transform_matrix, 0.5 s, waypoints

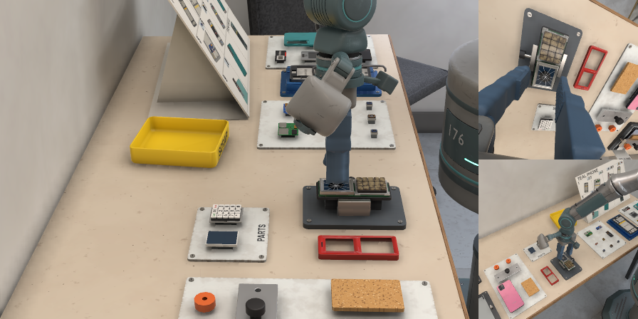R 562 194 74, 8 16 -98, 46 87 18, 47. Camera 1088 1061 652, -35 -81 -48, -91 41 -3
matrix: -0.882 0.463 0.082 0.562 0.470 0.867 0.163 0.194 0.005 0.182 -0.983 0.074; gripper: 0.047

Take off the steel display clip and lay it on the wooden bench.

matrix: -0.882 0.464 0.081 0.562 0.471 0.867 0.161 0.194 0.005 0.180 -0.984 0.056
